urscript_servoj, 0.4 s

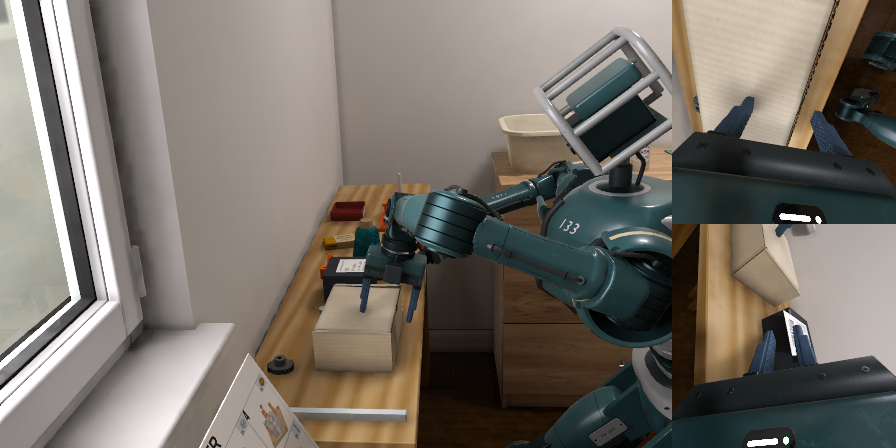R joints 129 100 -144 124 -31 19 -151, 435 -266 882, 66 71 -24, 35 -1 94, 26. L joints 117 14 -109 100 -78 72 -10, 447 5 884, 22 -1 -98, -98 3 -22, 80. Torso joints 246. Base. Camera 324 1243 1484, 16 -93 -32, -99 -14 -7
servoj([2.2484, 1.7435, -2.5058, 2.1673, -0.5354, 0.3302, -2.6431]) # right
rq_move(195) # right
servoj([2.0500, 0.2528, -1.9037, 1.7498, -1.3581, 1.2628, -0.1765]) # left
rq_move(70) # left
set_torso([0.246])
set_base([0.000, 0.000, 0.0000])

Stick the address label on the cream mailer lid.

servoj([2.0551, 1.5966, -2.3150, 2.1516, -0.8009, 0.2282, -2.2214]) # right
servoj([2.0417, 0.3565, -1.8279, 1.6692, -1.2699, 1.2933, -0.3561]) # left
rq_move(163) # left
set_base([0.000, 0.000, 0.0001])
